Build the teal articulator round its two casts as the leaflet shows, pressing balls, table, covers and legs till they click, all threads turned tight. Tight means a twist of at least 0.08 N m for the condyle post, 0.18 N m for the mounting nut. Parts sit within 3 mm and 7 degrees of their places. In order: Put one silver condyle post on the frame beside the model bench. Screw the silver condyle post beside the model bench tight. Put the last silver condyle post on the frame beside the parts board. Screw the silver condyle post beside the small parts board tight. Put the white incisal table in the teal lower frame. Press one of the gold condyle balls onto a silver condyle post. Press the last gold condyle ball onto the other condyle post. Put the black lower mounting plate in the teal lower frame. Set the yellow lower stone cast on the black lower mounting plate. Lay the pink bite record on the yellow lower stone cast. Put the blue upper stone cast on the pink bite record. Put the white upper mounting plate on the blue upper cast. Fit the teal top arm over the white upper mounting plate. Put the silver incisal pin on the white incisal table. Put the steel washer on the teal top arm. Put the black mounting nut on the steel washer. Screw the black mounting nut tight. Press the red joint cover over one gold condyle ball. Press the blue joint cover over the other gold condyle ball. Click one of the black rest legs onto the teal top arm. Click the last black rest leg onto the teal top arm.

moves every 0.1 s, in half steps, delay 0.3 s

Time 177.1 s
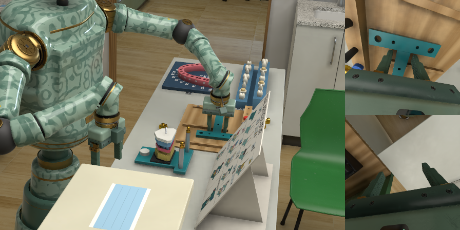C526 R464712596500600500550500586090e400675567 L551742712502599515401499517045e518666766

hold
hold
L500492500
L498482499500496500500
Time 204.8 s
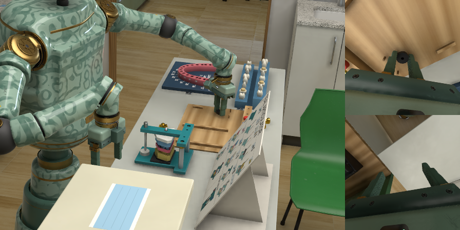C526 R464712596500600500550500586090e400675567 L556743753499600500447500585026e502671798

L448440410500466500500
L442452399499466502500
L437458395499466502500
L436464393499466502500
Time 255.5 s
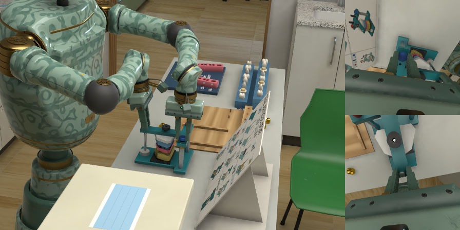C526 R487717667516599497480500402019e460660599 L517716646499600500402499521020e513654719

hold
R500504500 L499504502
R500510500 L499508502
R500514500 L499512502e500500500
R500518500 L500516500
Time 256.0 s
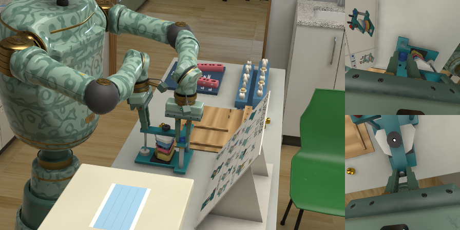C526 R487717667516599497480500402019e460660599 L517717646499600500402499521020e513655719

R500522500 L500520500
R500526500 L500524500
hold
R501526498 L502524501
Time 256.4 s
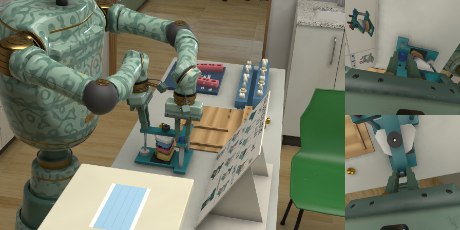C526 R487717667517598497480501402019e460660599 L517717646500600499402500521020e513654719

hold
hold
R501510498 L502512501
R501496498 L502502501501500503517
R500496500
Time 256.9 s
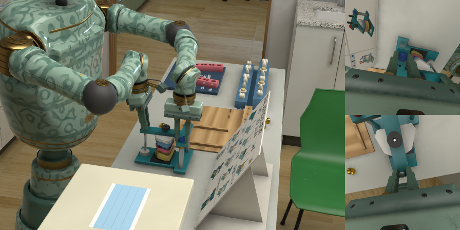C526 R487718667518598497480501402019e460661598 L517717646500600499402501521020e513654719

L500500500
hold
hold
R500498500
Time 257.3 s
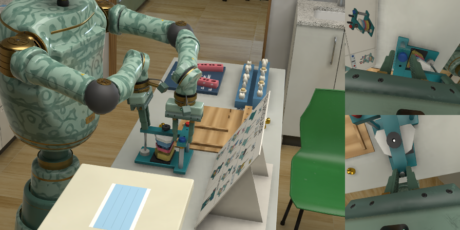C526 R488717667516599497480500402019e460659599 L517717646499600500402499521037e513654719

hold
hold
hold
L497488501
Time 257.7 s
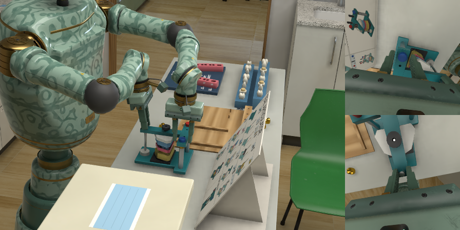C526 R487717667516599497480500402019e460659599 L517717646499600500402499521037e513654719

L504474506500500500491
L527460529
L553454558
L575466584500498500500
L588484597
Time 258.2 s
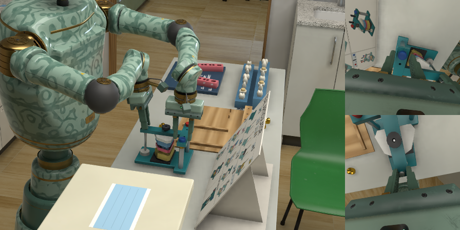C526 R487717667516599497480500402019e460659599 L518713647499600500402499522028e515651721

L591498598
L593500599
L593502599
L591506600
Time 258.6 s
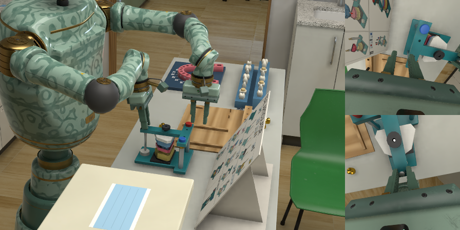C526 R487717667516599497480500402019e460659599 L535707666499600499402499521028e520649739

L593514601
L590524596
L582544588501498498500
L573562579
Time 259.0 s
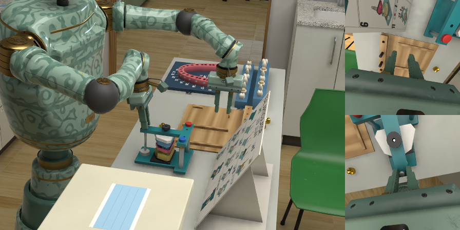C526 R487717667516599497480500402019e460659599 L553708685499600499402499521028e521651750

L547566552
L523558524
L507534505
hold
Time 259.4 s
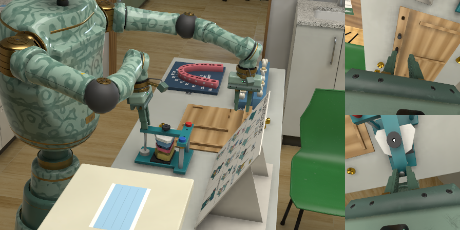C526 R487717667516599497480500402019e460659599 L571717704499600500402499520028e520658756

hold
hold
L498524499
L499550497
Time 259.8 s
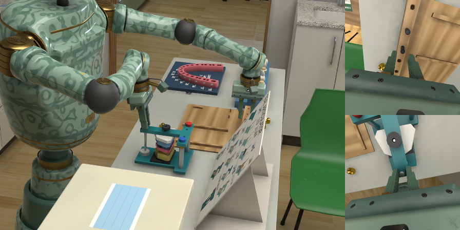C526 R487717667516599497480500402019e460659599 L574725708499600500402500520028e520662755

L499558497e496522483
L500548500
L498528499
hold
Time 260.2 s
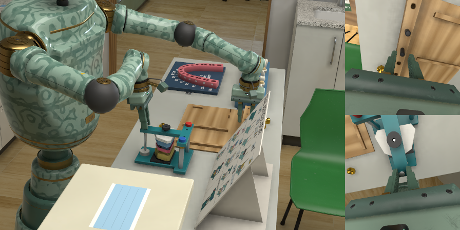C526 R487717667516599497480500402019e460659599 L574731707499600500402499520028e519665754

hold
L499498502
L499498502500500500472
hold
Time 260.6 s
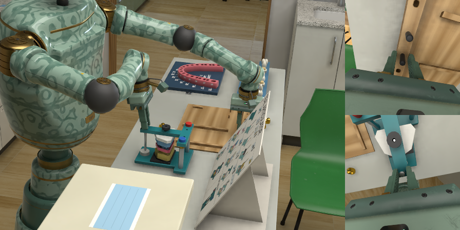C526 R487717667516599497480500402019e460659599 L574737707500600500402500520028e519667752

hold
hold
hold
hold
L500488500
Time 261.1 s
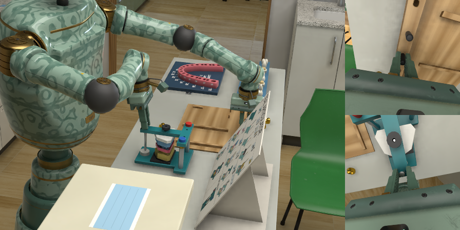C526 R487717667516599497480500402019e460659599 L574737707500600500402500520010e519667752

L498472499
L489440494500492500500
L478414485500484500500
L454408468500480500500
L433416451500480500500
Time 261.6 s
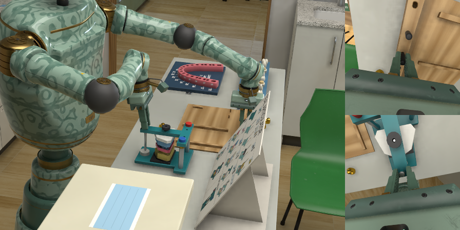C526 R487717667516599497480500402019e460659599 L574733707500600500402500519010e519666753

L418434439501478503500
L408452431501478503500e502458488
L403466427499478502500e504462478
L400476424499478502500
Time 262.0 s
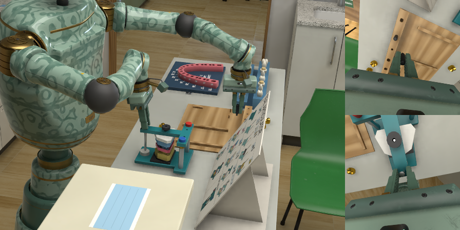C526 R487717667516599497480500402019e460659599 L563715699501600500400501505010e520657758

L400486424499478502500
L398490424499478502500
L400498426499478502500
L408506431499480502500
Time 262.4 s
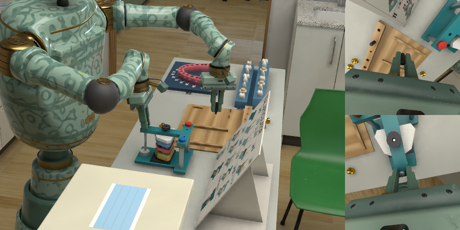C526 R487717667516599497480500402019e460659599 L543708683501600500401501488010e521649754

L435518452500486500500
L463528473500490500500
L485520490
hold
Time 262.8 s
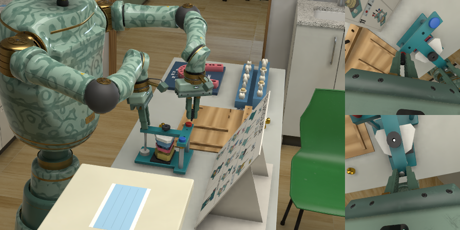C526 R487717667516599497480500402019e460659599 L522709668501600500404501472010e520645740

hold
hold
L502502501502500501500
L504506501504500501500
L504506500506500502500
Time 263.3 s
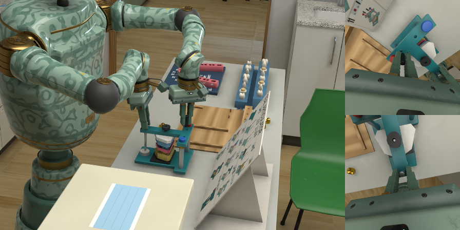C526 R487717667516599497480500402019e460659599 L520712666500600500405500469010e520646738

L504506500506500502500
L502508501
L502510501
L500510500
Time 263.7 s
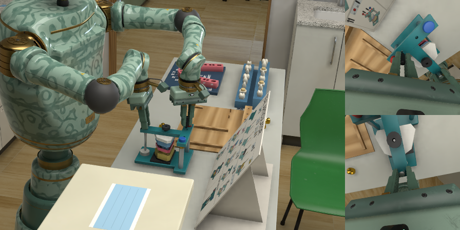C526 R487717667516599497480500402019e460659599 L521713666499600503405500469010e519647737

L499498502
hold
hold
L498500499
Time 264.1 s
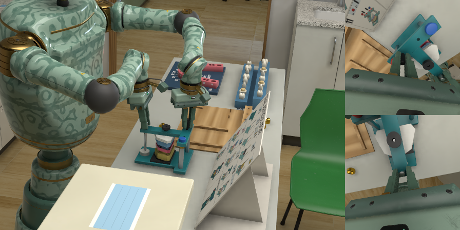C526 R487717667516599497480500402019e460659599 L521715666498600504405500469010e519648736

hold
hold
hold
hold
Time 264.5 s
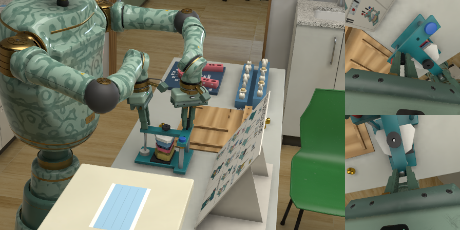C526 R487717667516599497480500402019e460659599 L521715666498600504405500469010e519648736

hold
L497500501
hold
L499502502
hold
L500504500
L500506500
L498506499
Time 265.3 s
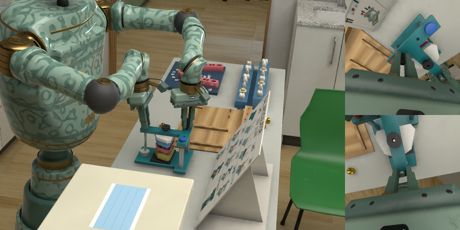C526 R487717667516599497480500402019e460659599 L521715666498600504405500469010e519648736

L498506499
hold
hold
R500506500 L500508500
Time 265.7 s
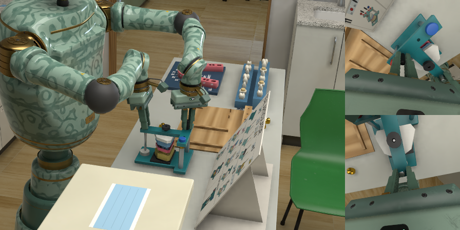C526 R487717667516599497480500402019e460659599 L521716666499600504405500469010e519649736

R500510500 L500512500
R500512500 L500516500
R500518500 L500518500
R501522498 L500522500
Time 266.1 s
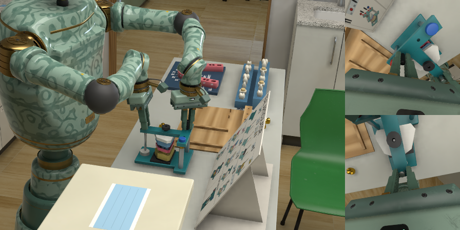C526 R487717667517599497480500402019e460660599 L521716666499600504405500469010e519649736

R501526498 L500526500
hold
hold
hold
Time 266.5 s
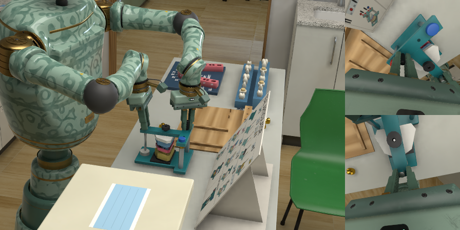C526 R487717668517598497480500402019e460660599 L521716666499600503405500469010e519649736

R501512498 L499514502
R501498498 L499504502503500503517
R501496498 L499500502
hold
hold
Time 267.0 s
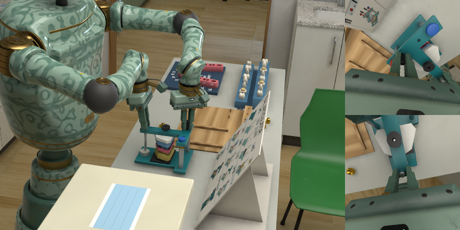C526 R487717668517599496480500402019e460660599 L521716666499600503405500469010e519649736

hold
L500500500
hold
hold
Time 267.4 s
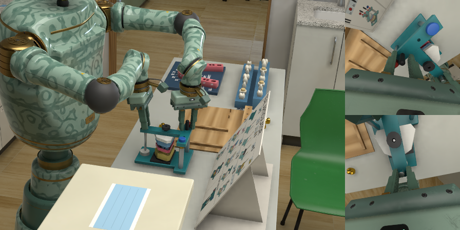C526 R487717667516599497480500402019e460659599 L521716666498600504405499469027e519649736

hold
L498468499
L501432503500502500500
L519408511500506500500
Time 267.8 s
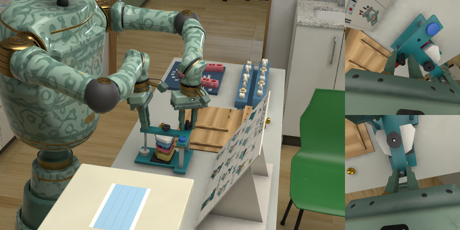C526 R487717667516599497480500402019e460659599 L521716666498600504405499469027e519649736

L538406523498508499500
L568428540498510499500
L591460553498510499500
L602486559498510499500
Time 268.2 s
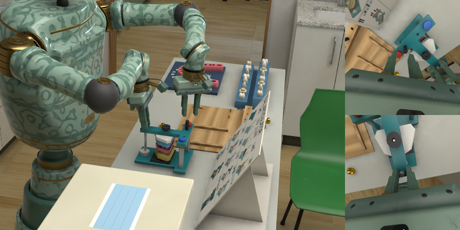C526 R487717667516599497480500402019e460659599 L525699669499600503404500473027e519639739

L604504560500510500500
L602520559501510498500
L598538558499510497500
L589558553498510499500
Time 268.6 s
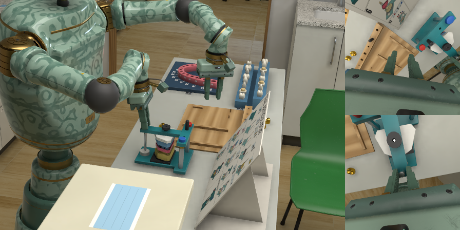C526 R488717667516599497480500402019e460659599 L544694679499600502402499479027e520639746

L579578545498510499500
L558594532499510497500
L539600521500510496500
L520584510499508497500
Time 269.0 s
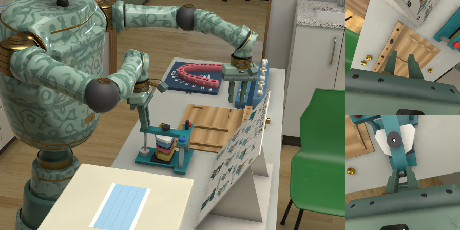C526 R487717667516599497480500402019e460659599 L564704691498600501401498487027e521647748

L507562503499506497500
L501532498
L498510499
hold
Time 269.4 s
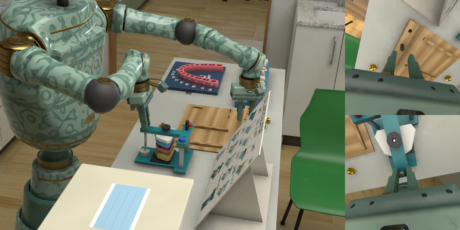C526 R488717667516599497480500402019e460659599 L572722695499600500400499493027e520659745

hold
L498514499
L498530499
L500542500
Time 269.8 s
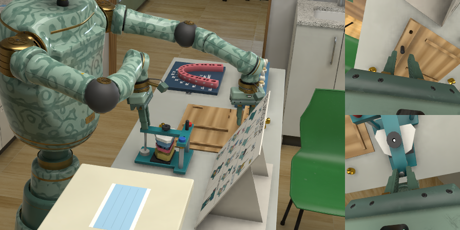C526 R487717667516599497480500402019e460659599 L572725695500600500400500494027e520661745

L500546500
L498540499
L498526499
L499514502
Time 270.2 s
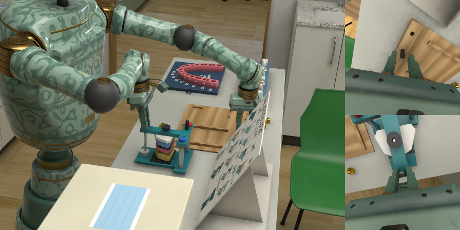C526 R487717667516599497480500402019e460659599 L572734695499600500400499494027e519666743

hold
hold
L500498500500500500473
hold
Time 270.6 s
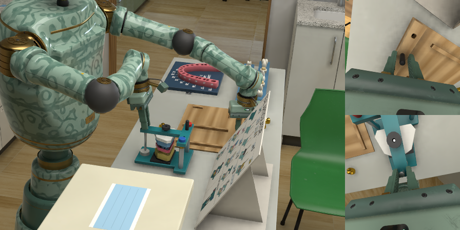C526 R487717667516599497480500402019e460659599 L572738695500600500400500494027e518668742

hold
hold
L498498499
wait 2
L500486500
L496470499
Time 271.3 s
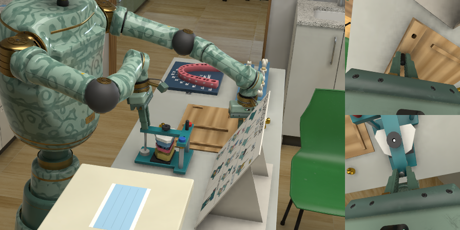C526 R487717667516599497480500402019e460659599 L572738695500600500400500494010e518668742

L485438488e507462522
L468410477e512448526
L442408455e506448519
L418424435e504456501
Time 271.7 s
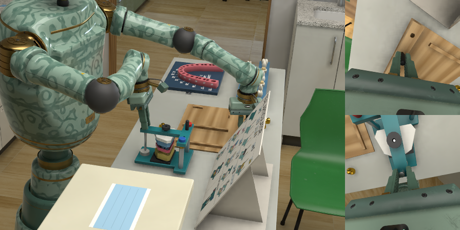C526 R488717667516599497480500402019e460659599 L571733695500600500400500494010e519666743

L403444423e501464485
L396462418e498472471
L395476416e495478457
L391484414499502502500e492482448
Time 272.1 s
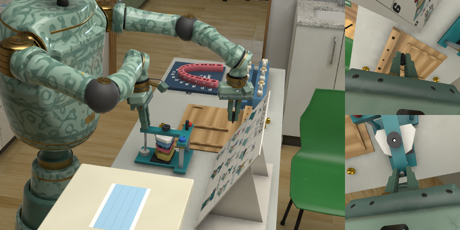C526 R487717667516599497480500402019e460659599 L558715683501600500400501494010e521656746

L391490414
L398496419
L421506438
L448514461
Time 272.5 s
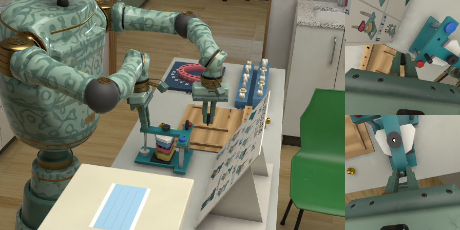C526 R487717667516599497480500402019e460659599 L535711665500600500400500495010e520650738

L477512483
L493504495
hold
hold
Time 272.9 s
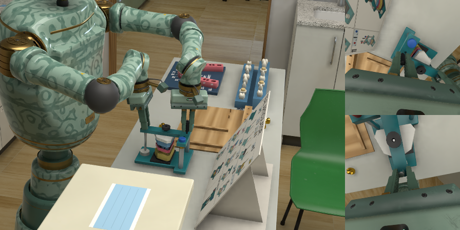C526 R487717667516599497480500402019e460659599 L520712654500600500400500495010e516650726

L497500501
L495504502
L492506504
L493506502
L496508500
